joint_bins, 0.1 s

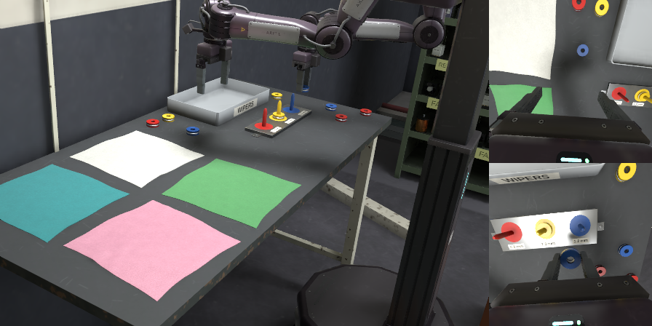R joints -4 1 -20 95 8 -91 12, 410 -112 116, -1 0 -100, -1 -100 0, 38. L joints 22 -3 23 76 -65 -103 44, 523 267 185, 0 0 -100, 0 -100 0, 110. Torso joints 942. Base. Camera -303 1568 671, 43 -80 -43, -86 -51 8

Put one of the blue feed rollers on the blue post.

135 126 135 118 125 131 123 69 128 128 128 128 128 128 128 255 128 128 128 128
